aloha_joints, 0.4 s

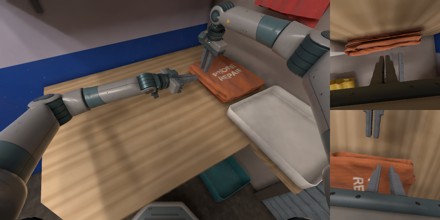R joints 92 25 -90 62 -91 86 -82, 791 -207 900, 10 4 -99, 87 48 10, 22. L joints 64 23 -80 96 38 -19 29, 708 -144 901, 47 -84 -26, 87 49 1, 5. Torso joints 626. Base. Head 0 50. Camera 134 0 1346, 64 0 -77, 0 -100 0
[1.125, 0.410, -1.388, 1.680, 0.665, -0.339, 0.510, 0.04, 1.597, 0.441, -1.564, 1.087, -1.589, 1.493, -1.424, 0.17, 0.626, 0.000, 0.000, 0.000, 0.000, 0.873]

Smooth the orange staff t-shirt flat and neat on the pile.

[1.127, 0.410, -1.390, 1.680, 0.663, -0.338, 0.513, 0.06, 1.615, 0.500, -1.585, 1.181, -1.556, 1.533, -1.391, 0.17, 0.625, 0.000, 0.000, 0.000, 0.000, 0.873]
